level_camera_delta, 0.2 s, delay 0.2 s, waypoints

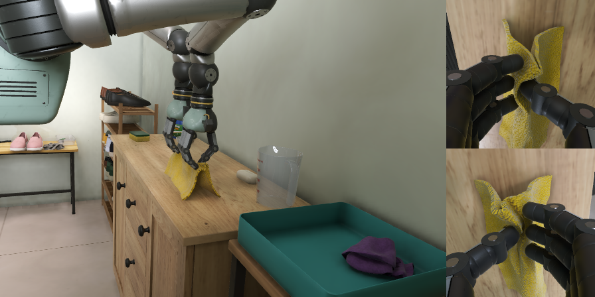R -51 255 949, -2 100 0, -93 -1 -36, 5, tips 0 -10 143, 23 11 145, 0 12 146, -23 10 145. L -119 252 1095, -3 100 -2, 93 4 36, 3, tips 0 8 143, 23 -7 145, 0 -13 147, -23 -7 146. Base. Camera 353, 2 22 98, 100 -7 0

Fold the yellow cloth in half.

R570410430500468498495t500502500i500498500m500497500r500500499 L540410400501467498497t500495498i500499500m500507498r500500500 B500500500
